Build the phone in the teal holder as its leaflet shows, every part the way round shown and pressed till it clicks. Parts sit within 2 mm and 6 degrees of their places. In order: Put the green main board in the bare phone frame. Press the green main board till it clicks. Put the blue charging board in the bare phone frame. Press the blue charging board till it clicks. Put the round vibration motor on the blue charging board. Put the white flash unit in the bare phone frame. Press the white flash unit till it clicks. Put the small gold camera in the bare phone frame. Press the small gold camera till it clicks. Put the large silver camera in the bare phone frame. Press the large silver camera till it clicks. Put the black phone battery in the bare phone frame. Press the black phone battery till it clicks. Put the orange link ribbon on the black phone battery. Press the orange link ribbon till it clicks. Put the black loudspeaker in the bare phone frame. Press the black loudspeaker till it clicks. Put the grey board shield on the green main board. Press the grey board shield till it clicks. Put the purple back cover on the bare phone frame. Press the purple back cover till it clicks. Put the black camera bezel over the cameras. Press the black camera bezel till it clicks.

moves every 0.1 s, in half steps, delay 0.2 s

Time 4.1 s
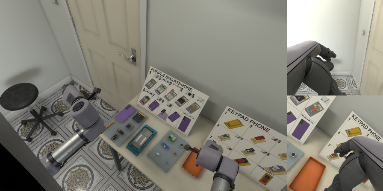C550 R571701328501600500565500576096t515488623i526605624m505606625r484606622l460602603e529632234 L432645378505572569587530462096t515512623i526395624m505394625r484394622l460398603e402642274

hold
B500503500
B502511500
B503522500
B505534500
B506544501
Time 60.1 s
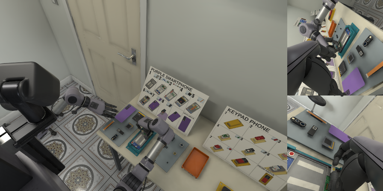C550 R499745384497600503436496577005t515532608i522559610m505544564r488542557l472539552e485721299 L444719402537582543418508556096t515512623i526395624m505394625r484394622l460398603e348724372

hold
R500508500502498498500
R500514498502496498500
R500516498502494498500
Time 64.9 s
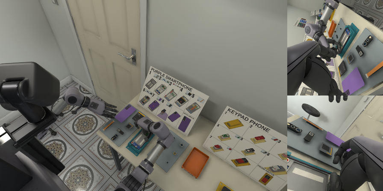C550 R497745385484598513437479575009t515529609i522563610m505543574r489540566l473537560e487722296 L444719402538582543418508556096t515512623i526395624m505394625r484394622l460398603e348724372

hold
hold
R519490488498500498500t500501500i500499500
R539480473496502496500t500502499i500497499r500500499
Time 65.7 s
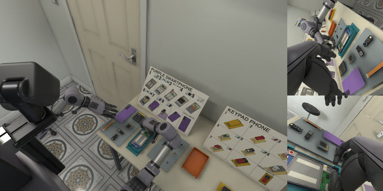C550 R508740378486598512438482576006t515531608i522561609m505543574r489540566l473537560e495721291 L444719402538582543418508556096t515512623i526395624m505394625r484394622l460398603e348724372

R584502439495502493500
R584506439495502493500
R580510441494502495500
R580512441494502495500
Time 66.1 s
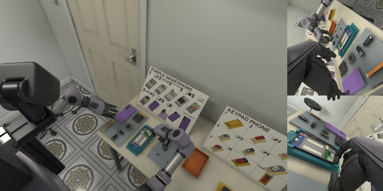C550 R525740365491599508438487578006t515531608i522562610m505543574r489540567l473537560e505718283 L444719402538582543418508556096t515512623i526395624m505394625r484394622l460398603e347724372

R575516445494502495500
R569518450495502493500
R547520466
R530520479498500496500
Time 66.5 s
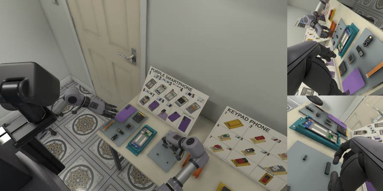C550 R541742354494600505439492579006t515531608i522562610m505543574r489540567l473537560e513714276 L444719402538582543418508556096t515512623i526395624m505394625r484394622l460398603e348724372

R513514489498500498500
R504506496
hold
hold
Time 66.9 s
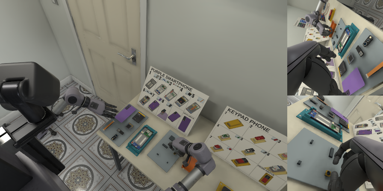C550 R547745349496600504439495579006t515531608i522562610m505543574r489540567l473537560e515713274 L444719402538582543418508556096t515512623i526395624m505394625r484394622l460398603e348724372

R500506500
R500514500500502500500
R500524500500504500500
R500526500500504500500
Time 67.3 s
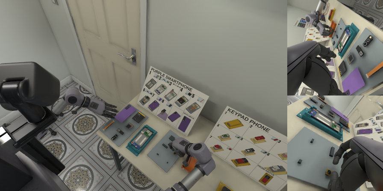C550 R547747349496600503440495579006t515531608i522562610m505543574r489540567l473537560e514713274 L444719402538582543418508556096t515512623i526395624m505394625r484394622l460398603e348724372

R500522500
R500510500
R500504500
hold
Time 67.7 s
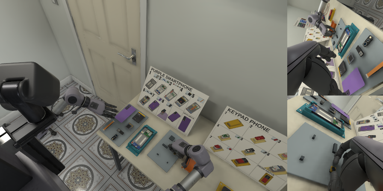C550 R547751349496600503441495581006t515531608i522562610m505543574r489540567l473537560e514714274 L444719402538582543418508556096t515512623i526395624m505394625r484394622l460398603e348724372

Rt500502500i500498500
Rt500505500i500495500
hold
Rt500504500i500495500
Rt500498500i500499500
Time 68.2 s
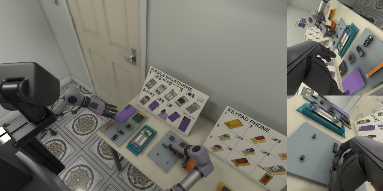C550 R547751349496600504441495581002t515534608i522559610m505543574r489540567l473537560e513714274 L444719402538582543418508556096t515512623i526395624m505394625r484394622l460398603e348724372

Rt501500499i500498499m500500499r500500499l500500499
Rt501502498i500496498m500500497r500500497l500500497
Rt501504498i500497498
Rt500504498i500496498m500500497r500500497
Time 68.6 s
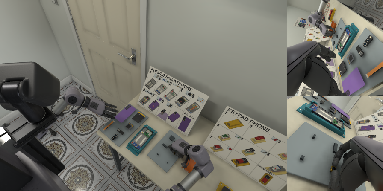C550 R547751349496600504441495581001t516534608i522557610m505543573r489540566l473537559e514714274 L444719402538582543418508556096t515512623i526395624m505394625r484394622l460398603e348724372

Rm500500497r500500497l500500498
Rt500504499m500500497r500500497l500500498
R500498500m500500497r500500497l500500498
R500494500m500500497r500500497l500501498
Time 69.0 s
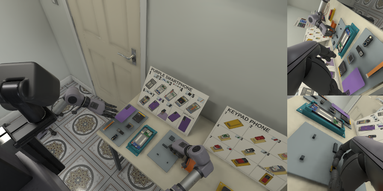C550 R547751349496600504441495581000t516535608i522556609m505543569r489540562l473537556e513714274 L444719402538582543418508556096t515512623i526395624m505394625r484394622l460398603e348724372

R500490500
R496484504m500501498r500501498l500501498
R487480511
R470476525
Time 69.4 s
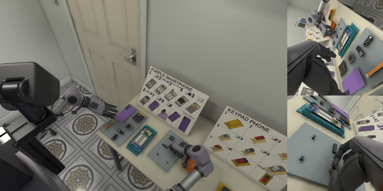C550 R547750349496600503441495581000t515535608i522556609m505544566r489540559l473538554e514714274 L444719402538582543418508556096t515512623i526395624m505394625r484394622l460398603e348724372

R454476538500498500500
R437478550m500500499r500501499l500501499
R428482558500496500500
R422486563
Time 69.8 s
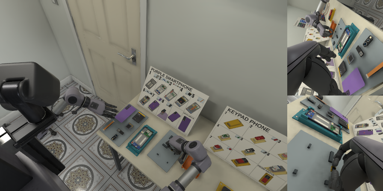C550 R540745355496600503440495580001t515535608i522556609m505544565r488541558l473538552e510716278 L444719402537582543418508556096t515512623i526395624m505394625r484394622l460398603e348724372

R420490563500496502500
R420494563
R422498561500496500500
R424502561
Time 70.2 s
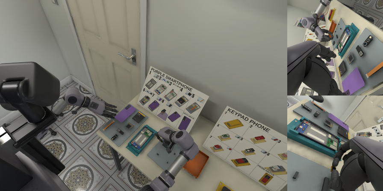C550 R524743368496600503438495579001t515535608i522556609m505544564r488542557l472539552e501718288 L444719402537582543418508556096t515512623i526395624m505394625r484394622l460398603e348724372

R424504559502496500500
R431508554
R441512547
R461514531500498500500
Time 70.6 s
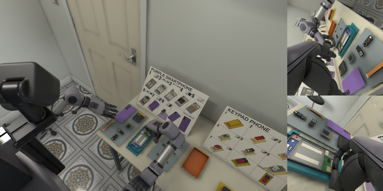C550 R509743380496600503436495577001t515535608i522556609m505544564r488542557l472539552e491719297 L444719402537582543418508556096t515512623i526395624m505394625r484394622l460398603e348724372

R478512518
R493508507
hold
hold
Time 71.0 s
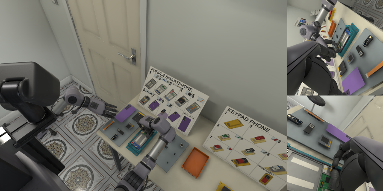C550 R501746386496600503436495576001t515535608i522556609m505544564r488542557l472539552e487719301 L444719402538582543418508556096t515512623i526395624m505394625r484394622l460398603e348724372

hold
R500508498498502498500
R500514498
R498514500496502496500
R498510500
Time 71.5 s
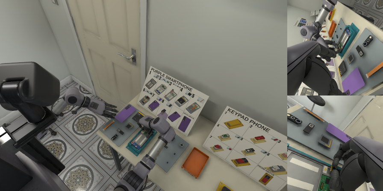C550 R501747386497600503436496577001t515535608i522556609m505544564r488542557l472539552e486720300 L444719402538582543418508556096t515512623i526395624m505394625r484394622l460398603e348724372

R500506502
hold
hold
hold
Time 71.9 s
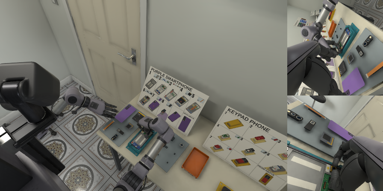C550 R501749386498600501437498577001t515535608i522556609m505544564r488542557l472539552e485720301 L444719402538582543418508556096t515512623i526395624m505394625r484394622l460398603e348724372

hold
R500502500t500503499i500497499
Rt500501500i500499500
Rt500499500i500501500
hold
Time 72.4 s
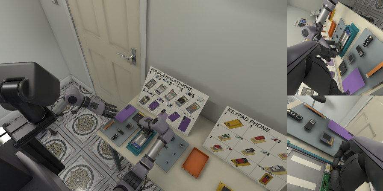C550 R501749386498600502437498577001t515535609i522556609m505544564r488542557l472539552e485720300 L444719402538582543418508556096t515512623i526395624m505394625r484394622l460398603e348724372

Rt500498500i500502500
Ri500502500
Rt500498500i500503501
Rt500499500
Ri500503501
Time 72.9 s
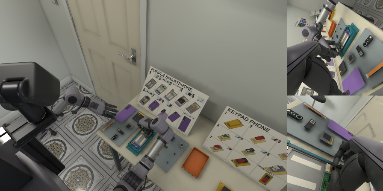C550 R501749386498600502437498577004t515533608i522558609m505544564r488542557l472539552e485720300 L444719402538582543418508556096t515512623i526395624m505394625r484394622l460398603e348724372

R500496500
R500490500
R500484500m500500502r500499501l500500501
R500482500m500499505r500499505l500499504
Rm500500506r500498506l500499505
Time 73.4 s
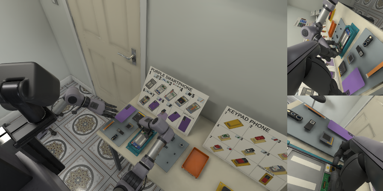C550 R501748386498600502437498577006t515532608i522561610m505544564r488542557l472539552e486720301 L444719402538582543418508556096t515512623i526395624m505394625r484394622l460398603e348724372

R500496500m500500506r500499506l500499505
Rm500500505r500499504l500499504
Rr500500503
R498500500502500502500
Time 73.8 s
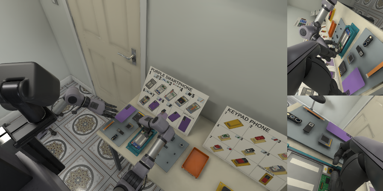C550 R501746386498600502437498577005t515532608i522561610m505544571r489540563l473538557e486719301 L444719402538582543418508556096t515512623i526395624m505394625r484394622l460398603e348724372

R491500505509500511500m500500501l500500501
R485500511518498522500
R487504509518498522500
R493508505512498517500
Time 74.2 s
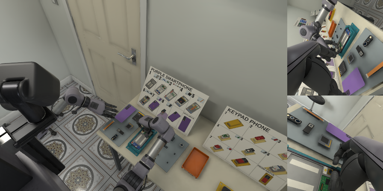C550 R500746387494600506437492577005t515532608i522561610m505544574r489540566l473538559e486720300 L444719402538582543418508556096t515512623i526395624m505394625r484394622l460398603e348724372

R498510502507500509500
R500510502
R500510500
R500510500
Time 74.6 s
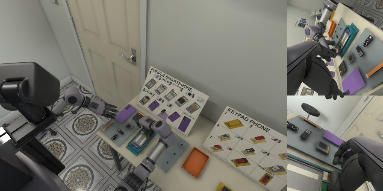C550 R498747388483598514438479575005t515532608i522561610m505544574r489540566l473538559e487721298 L444719402538582543418508556096t515512623i526395624m505394625r484394622l460398603e348724372

R500510500
R500512500
Rt500500501
R498508500
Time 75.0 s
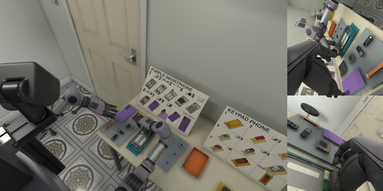C550 R499748388484598514438479575004t516533607i522561610m505544574r489540566l473538559e487721298 L444719402538582543418508556096t515512623i526395624m505394625r484394622l460398603e348724372

R496496500t499499502
R498484498
R511472491t499499502
R527466486t500499500
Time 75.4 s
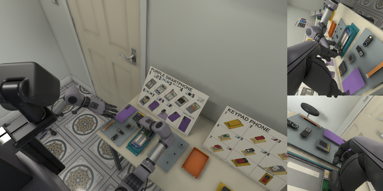C550 R498746388483598514438479575005t515532609i522561610m505544574r489540566l473538559e487721298 L444719402537582543418508556096t515512623i526395624m505394625r484394622l460398603e348724372

R523478488t500500499
R511490495t500500499
hold
hold
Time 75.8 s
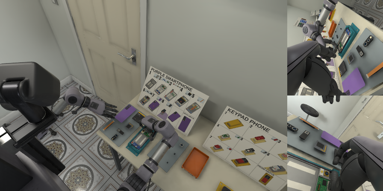C550 R502743386484598514438479575005t515532608i522561610m505544574r489540566l473538559e490720298 L444719402538582543418508556096t515512623i526395624m505394625r484394622l460398603e348724372

R521490492498500498500t500498500i500502500
R546480482496502498500t500496500i500504500
R575480469496502496500
R588488464497502494500
